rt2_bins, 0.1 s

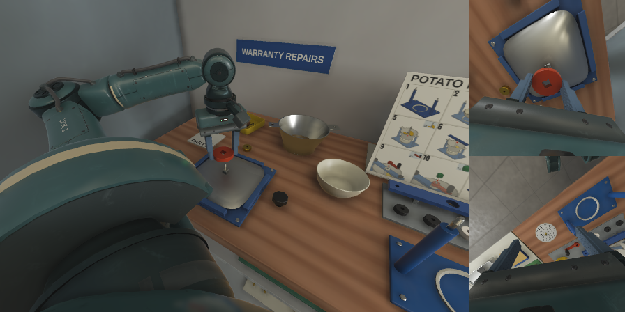R 432 -258 1054, 0 0 -100, 0 100 0, 110. L 288 419 891, 1 1 -100, -96 27 -1, 55. Base. Head 55 38. Camera 79 71 1189, 46 65 -61, 82 -58 0

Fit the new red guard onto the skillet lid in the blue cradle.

0 128 128 128 128 128 128 0 127 125 126 128 128 127 149 128 128 128 128 128
